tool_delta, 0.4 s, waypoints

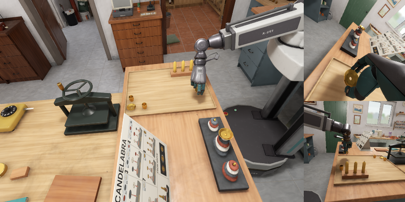R 209 645 680, 1 100 1, -18 1 -98, 46, tips 15 13 122, 24 74 123, 6 74 123, -8 28 67, -17 30 58. Base. Camera 1532, -7 72 69, 100 9 0

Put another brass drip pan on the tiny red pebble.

R495594467499499527485t501520496i498490498m500488497r500500496l501501499
